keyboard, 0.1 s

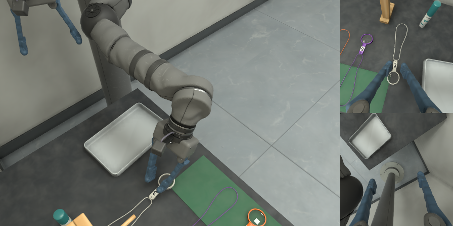R -314 458 599, 0 100 0, -95 0 -32, 124. L -36 663 304, -34 87 -37, -74 0 67, 26. Camera 722, 0 78 62, 100 0 0

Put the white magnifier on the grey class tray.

L> a1 f8 s3
